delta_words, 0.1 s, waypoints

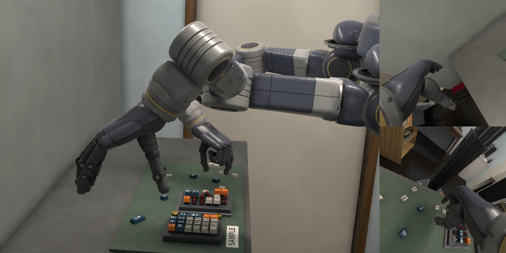R 84 538 1333, -1 100 0, 95 1 -31, 26, tips 15 19 124, 15 75 126, 7 44 74, -10 40 66, -22 39 59. L -93 320 724, 0 100 0, 99 0 -12, 96, tips 15 12 123, 21 -106 124, 4 -106 125, -13 -107 122, -28 -104 102. Base. Camera 607, 1 30 95, 100 -2 0

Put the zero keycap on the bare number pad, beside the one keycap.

R right 1 away 75 cw 3 open 1t500500500i500500500m500500499r500500499l501500499 L down 1 near 1 tipaway 0 B500500500
